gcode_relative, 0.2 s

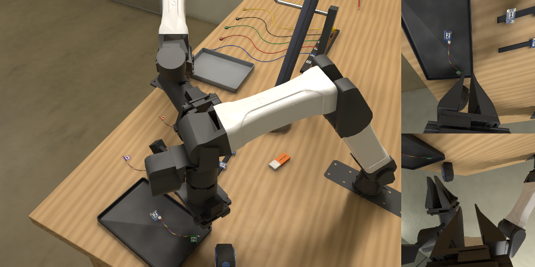R 310 4 946, 31 91 -29, -95 30 -6, 29. L 399 19 877, -1 1 -100, -96 29 1, 15. Camera 721 296 1544, -54 -42 -73, -62 79 0

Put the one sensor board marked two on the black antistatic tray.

M2
